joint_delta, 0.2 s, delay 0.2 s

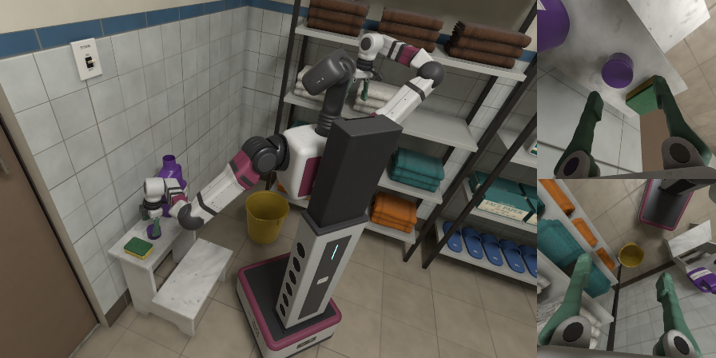R joints 17 144 104 -34 94 -167, 270 -287 1092, 0 0 -100, 0 100 0, 100. L joints -7 48 89 40 -78 105, 306 544 584, 7 14 -99, -96 -27 -10, 79. Torso joints 589. Camera -589 557 1512, 68 -40 -61, -42 -90 12

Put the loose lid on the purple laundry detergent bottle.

R500500500500501500500 L561522410600464516500
